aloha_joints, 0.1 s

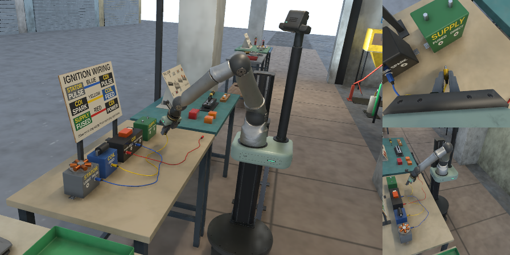R joints 15 36 -58 122 15 19 43, 187 -470 919, -24 -44 -86, -88 47 1, 11. Torso joints 496. Camera 1723 100 1585, -90 -25 -36, -29 96 6
[0.256, 0.635, -1.010, 2.124, 0.269, 0.338, 0.742, 0.10, 0.496]

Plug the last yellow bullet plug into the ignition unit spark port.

[0.349, 0.606, -0.855, 2.071, 0.241, 0.262, 0.607, 0.00, 0.496]
